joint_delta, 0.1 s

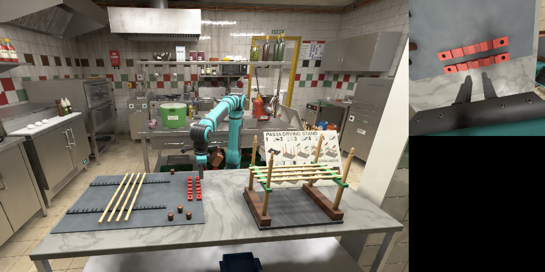R joints 51 -4 106 0 78 -121, 406 -428 86, 0 0 -100, -94 34 0, 23. Base. Camera 1146 -753 589, -85 40 -34, 42 91 0

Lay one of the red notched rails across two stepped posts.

R512509506497483488500 B500500500
